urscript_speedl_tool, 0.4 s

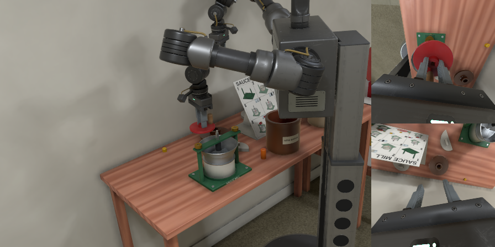R 108 506 1725, 0 100 0, -49 0 -87, 48. L -6 648 1349, -1 100 0, -44 0 90, 24. Base. Camera 1707, -5 43 90, 99 11 0

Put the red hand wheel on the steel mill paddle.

speedl(in_tool([0.000, 0.000, 0.000, 0.00, 0.00, 0.00]), a=5) # right
rq_move(143) # right
speedl(in_tool([-0.127, -0.004, 0.036, 0.01, 0.00, -0.38]), a=5) # left
rq_move(255) # left
set_base([0.000, 0.000, 0.000])
